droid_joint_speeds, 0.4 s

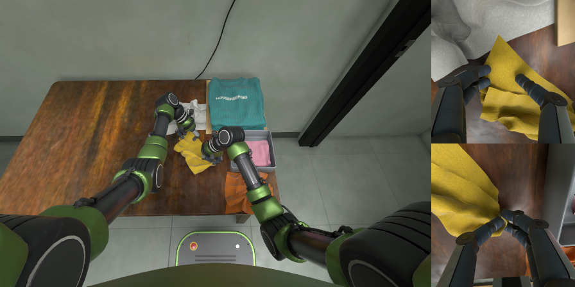R joints -23 6 96 34 -82 113, 478 11 47, 6 -2 -100, 1 -100 2, 0, tips 0 -7 146, 12 6 147, -12 5 148. L joints -2 31 54 37 -98 72, 620 135 17, 1 1 -100, -37 -93 -1, 39, tips 0 29 146, 12 -28 146, -12 -28 146. Torso joints 621. Base. Head 0 60. Camera 100 0 859, 50 0 -87, 0 -100 0

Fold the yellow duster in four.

[0.00, -0.01, 0.02, 0.02, -0.03, -0.05, 1.00, 0.000, 0.019, -0.011, 0.000, -0.016, -0.007, 0.000, -0.016, -0.007, 0.00, -0.06, 0.20, 0.01, -0.11, 0.08, 0.67, 0.000, 0.004, -0.001, 0.000, -0.003, 0.000, 0.000, 0.000, 0.000, 0.000, 0.000, 0.000, 0.000, 0.00, 0.00]
